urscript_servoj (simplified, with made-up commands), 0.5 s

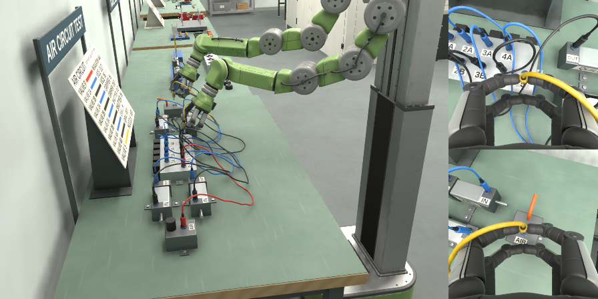R joints 25 27 42 23 49 -81 63, 721 -383 89, 54 20 -82, 34 -94 0, 7, tips 19 -12 130, 18 12 131, -18 5 130, -18 -6 130. L joints -30 24 32 43 2 -85 156, 690 -42 75, 56 10 -82, 17 -99 0, 7, tips 19 12 130, 18 -12 131, -18 -5 130, -18 5 130. Torso joints 757. Base. Camera 727 1464 709, -10 -89 -44, -99 13 -4
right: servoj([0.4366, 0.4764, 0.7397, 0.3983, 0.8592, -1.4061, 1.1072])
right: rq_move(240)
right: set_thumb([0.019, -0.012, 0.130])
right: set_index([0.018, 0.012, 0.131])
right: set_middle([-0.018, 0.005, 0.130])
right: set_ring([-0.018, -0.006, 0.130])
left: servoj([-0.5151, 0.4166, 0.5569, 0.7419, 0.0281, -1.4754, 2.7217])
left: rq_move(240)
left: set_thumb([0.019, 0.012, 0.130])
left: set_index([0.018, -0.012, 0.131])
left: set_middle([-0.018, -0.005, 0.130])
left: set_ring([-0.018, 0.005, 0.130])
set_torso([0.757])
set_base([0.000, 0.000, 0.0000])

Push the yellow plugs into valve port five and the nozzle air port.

right: servoj([0.4387, 0.4913, 0.6802, 0.3904, 0.8489, -1.3496, 1.0590])
right: rq_move(255)
right: set_thumb([0.019, -0.002, 0.125])
right: set_index([0.018, -0.003, 0.123])
right: set_middle([-0.018, -0.008, 0.122])
right: set_ring([-0.018, 0.008, 0.123])
left: servoj([-0.4985, 0.4934, 0.4918, 0.6787, 0.0026, -1.4048, 2.7012])
left: rq_move(255)
left: set_thumb([0.019, 0.002, 0.125])
left: set_index([0.018, 0.004, 0.122])
left: set_middle([-0.018, 0.008, 0.122])
left: set_ring([-0.018, -0.008, 0.122])
set_base([0.000, 0.000, 0.0001])
